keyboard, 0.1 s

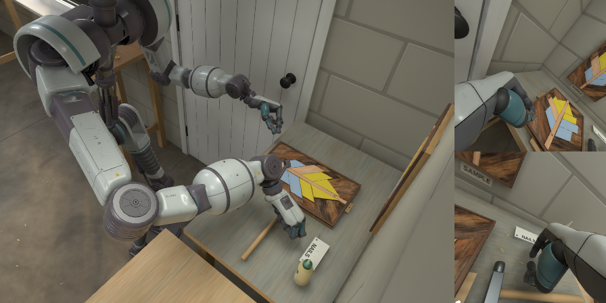R 236 1008 587, 6 99 -9, 56 -11 -82, 2, tips 24 42 133, 27 74 135, 9 54 93. L 232 951 1031, 22 47 -86, -95 -11 -30, 0, tips 20 -49 153, 26 -65 155, 9 -54 85. Base. Camera 1897, 2 73 69, 100 -3 0

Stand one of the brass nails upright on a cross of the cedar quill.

R> f3 s1 e1 x1
